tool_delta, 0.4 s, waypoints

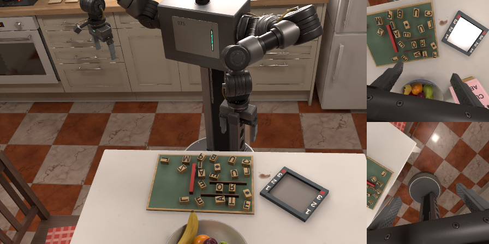R -408 808 1384, 0 100 0, -66 0 75, 110. L 94 903 935, 0 100 0, 87 0 -49, 96. Camera 1999, -7 66 74, 99 10 0

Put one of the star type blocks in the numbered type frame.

R500500500 L503516651500501554446
